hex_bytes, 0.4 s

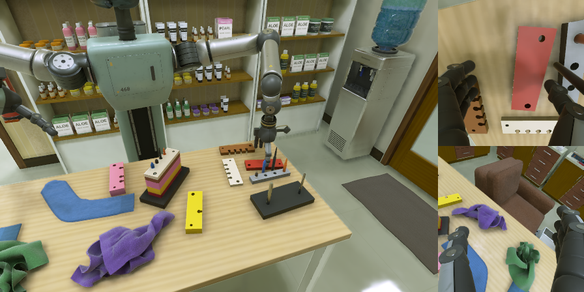R -477 318 483, 61 50 -62, -50 -36 -78, 126, tips 0 -75 145, 23 74 147, 0 74 147, -23 74 147. L 200 636 830, 1 100 4, 6 4 -100, 103, tips 0 61 145, 23 -60 146, 0 -60 146, -23 -60 146. Base. Camera 1481, 1 58 81, 100 -1 0

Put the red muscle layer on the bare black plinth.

8008008008008008000008008008008008008008008008008008008007F18489127C47FB7DF29B80080C801800800800800800800800800800800800800
